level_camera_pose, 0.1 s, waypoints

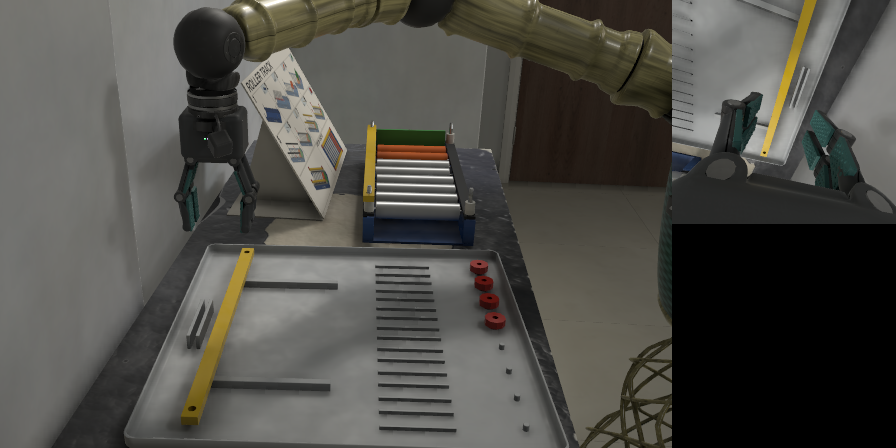R -157 399 914, -1 100 1, -100 -1 4, 65. Base. Camera 1335, 0 41 91, 100 -1 0
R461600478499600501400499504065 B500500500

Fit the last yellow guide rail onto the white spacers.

R459608474500600500400500504050
